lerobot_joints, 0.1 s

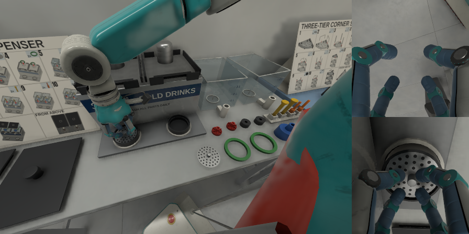R joints 68 25 -89 87 69 -70 -31, 414 -68 795, 3 -1 -100, -37 93 -2, 22, tips 0 -18 123, 18 0 123, 0 18 123, -18 0 123. L joints 93 105 -121 135 -99 57 -45, 272 429 943, 1 0 -100, 0 -100 0, 45, tips 0 30 123, 29 0 123, 0 -29 123, -29 0 123. Torso joints 500. Base. Head -40 47. Camera 138 -51 1093, 52 -44 -73, -64 -77 0
{"right_j1.pos": 67.8, "right_j2.pos": 24.6, "right_j3.pos": -89.0, "right_j4.pos": 86.8, "right_j5.pos": 68.6, "right_j6.pos": -69.8, "right_j7.pos": -31.5, "right_grip.pos": 17, "right_thumb_x.pos": 0.0, "right_thumb_y.pos": -17.5, "right_thumb_z.pos": 123.4, "right_index_x.pos": 17.7, "right_index_y.pos": 0.0, "right_index_z.pos": 123.2, "right_middle_x.pos": 0.0, "right_middle_y.pos": 17.6, "right_middle_z.pos": 123.3, "right_ring_x.pos": -18.0, "right_ring_y.pos": 0.0, "right_ring_z.pos": 122.8, "left_j1.pos": 92.6, "left_j2.pos": 105.3, "left_j3.pos": -120.7, "left_j4.pos": 134.9, "left_j5.pos": -98.8, "left_j6.pos": 57.0, "left_j7.pos": -44.7, "left_grip.pos": 36, "left_thumb_x.pos": 0.0, "left_thumb_y.pos": 29.6, "left_thumb_z.pos": 123.2, "left_index_x.pos": 29.1, "left_index_y.pos": 0.0, "left_index_z.pos": 122.9, "left_middle_x.pos": 0.0, "left_middle_y.pos": -29.1, "left_middle_z.pos": 122.9, "left_ring_x.pos": -29.1, "left_ring_y.pos": 0.0, "left_ring_z.pos": 122.9, "t1.pos": 499.9, "forward.pos": 0.0, "left.pos": 0.0, "turn_left.pos": 0.0, "pan.pos": -39.7, "tilt.pos": 47.0}

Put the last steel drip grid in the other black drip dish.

{"right_j1.pos": 68.2, "right_j2.pos": 27.5, "right_j3.pos": -88.8, "right_j4.pos": 92.5, "right_j5.pos": 68.1, "right_j6.pos": -71.2, "right_j7.pos": -28.8, "right_grip.pos": 19, "right_thumb_x.pos": 0.0, "right_thumb_y.pos": -19.5, "right_thumb_z.pos": 123.4, "right_index_x.pos": 18.7, "right_index_y.pos": 0.0, "right_index_z.pos": 123.2, "right_middle_x.pos": 0.0, "right_middle_y.pos": 18.6, "right_middle_z.pos": 123.3, "right_ring_x.pos": -18.1, "right_ring_y.pos": 0.0, "right_ring_z.pos": 122.8, "left_j1.pos": 92.6, "left_j2.pos": 105.3, "left_j3.pos": -120.7, "left_j4.pos": 135.0, "left_j5.pos": -98.8, "left_j6.pos": 57.0, "left_j7.pos": -44.6, "left_grip.pos": 37, "left_thumb_x.pos": 0.0, "left_thumb_y.pos": 29.5, "left_thumb_z.pos": 123.2, "left_index_x.pos": 29.7, "left_index_y.pos": 0.0, "left_index_z.pos": 122.6, "left_middle_x.pos": 0.0, "left_middle_y.pos": -29.6, "left_middle_z.pos": 122.6, "left_ring_x.pos": -29.6, "left_ring_y.pos": 0.0, "left_ring_z.pos": 122.6, "t1.pos": 499.9, "forward.pos": 0.0, "left.pos": 0.0, "turn_left.pos": 0.0, "pan.pos": -39.7, "tilt.pos": 46.9}
